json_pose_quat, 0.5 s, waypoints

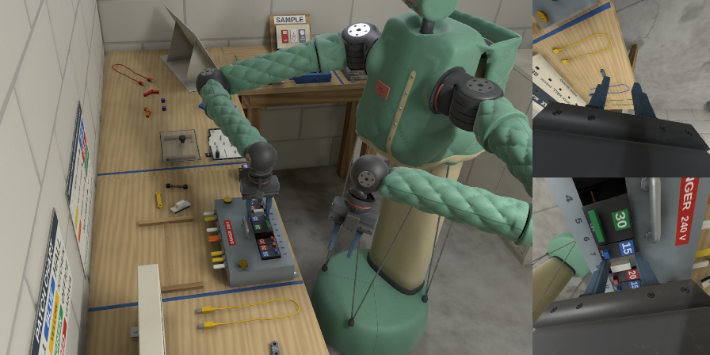R 654 -17 75, 0 0 -100, 92 -39 0, 47. L 669 351 232, 30 5 -95, -57 81 -13, 39. Base. Camera 1388 973 1137, -49 -63 -60, -82 58 5
{"right": {"position": [0.654, -0.017, 0.075], "rotation": [0.001, -0.834, -0.551, 0.000], "gripper": 0.047}, "left": {"position": [0.669, 0.351, 0.232], "rotation": [0.153, -0.307, 0.939, -0.022], "gripper": 0.039}, "base": [0.000, 0.000, 0.000]}

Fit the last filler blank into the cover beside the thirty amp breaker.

{"right": {"position": [0.651, -0.033, 0.144], "rotation": [-0.012, -0.835, -0.548, -0.045]}, "left": {"position": [0.671, 0.341, 0.231], "rotation": [0.151, -0.316, 0.936, -0.023]}}
